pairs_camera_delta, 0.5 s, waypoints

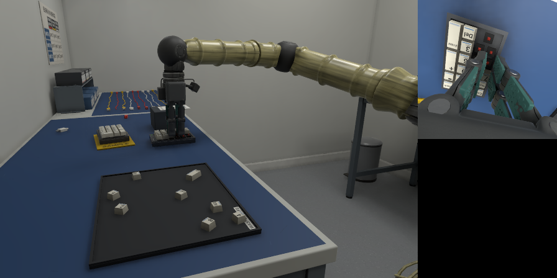R -104 -32 885, 0 96 29, 29 27 -92, 14. Camera 1129, -1 -96 -28

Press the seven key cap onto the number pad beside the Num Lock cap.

position x=+1 y=+6 z=+2 rotation rx=-0.1 ry=+0.0 rz=-0.3 grip=-14
